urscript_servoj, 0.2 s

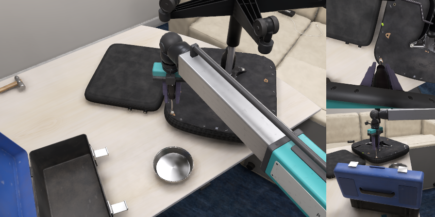R joints 3 89 362 0 -88 -143, 931 -39 155, 0 0 -100, -64 -77 0, 32. Torso joints 685. Camera 239 413 1070, 56 -33 -76, -54 -84 -3
servoj([0.0439, 1.5460, 0.362, -0.0006, -1.5441, -2.4911])
rq_move(192)
set_torso([0.685])

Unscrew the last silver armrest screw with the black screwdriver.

servoj([0.0437, 1.5457, 0.362, -0.0013, -1.5441, -2.0993])
rq_move(255)
